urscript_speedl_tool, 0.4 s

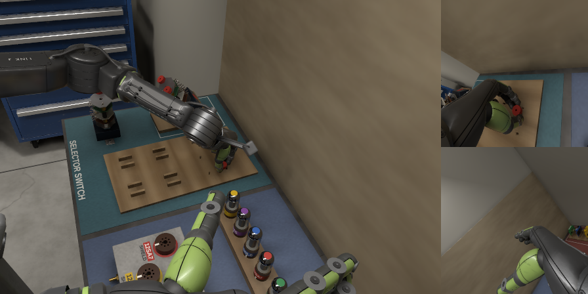R 65 248 160, 56 14 82, 83 -6 -55, 96, tips 15 -12 123, 21 106 124, 4 106 125, -13 107 122, -28 104 102. L 63 660 633, 0 100 1, -43 1 -90, 18, tips 15 -30 124, 24 -63 125, 6 -62 125, -10 -40 66, -22 -39 59. Base. Camera 684, 6 69 72, 100 -9 0

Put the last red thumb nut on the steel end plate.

speedl(in_tool([0.000, 0.000, 0.000, 0.00, 0.00, 0.00]), a=5) # right
rq_move(0) # right
set_thumb([0.000, 0.000, 0.000]) # right
set_index([0.000, 0.000, 0.000]) # right
set_middle([0.000, 0.000, 0.000]) # right
set_ring([0.000, 0.000, 0.000]) # right
set_little([0.000, 0.000, 0.000]) # right
speedl(in_tool([0.000, 0.000, 0.000, 0.00, 0.00, 0.00]), a=5) # left
rq_move(253) # left
set_thumb([0.000, -0.016, -0.006]) # left
set_index([-0.002, 0.001, -0.002]) # left
set_middle([0.001, 0.004, -0.004]) # left
set_ring([0.000, 0.000, -0.008]) # left
set_little([0.001, 0.000, -0.004]) # left
set_base([0.000, 0.000, 0.000])
